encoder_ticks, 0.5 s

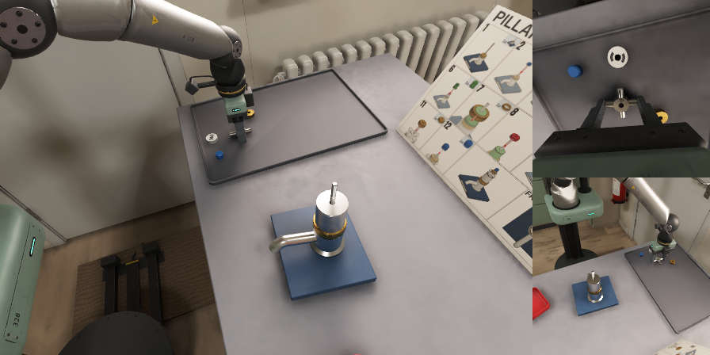R joints -19 57 17 72 -18 53 47, 603 310 19, 0 0 -100, 12 99 0, 57. Torso joints 481. Base. Camera 527 -292 530, 13 63 -76, 95 -31 -9
1832,2695,2246,2871,1840,2654,2578,57,481,0,0,2048

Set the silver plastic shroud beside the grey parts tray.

1832,2692,2246,2872,1841,2656,2577,73,481,0,0,2048
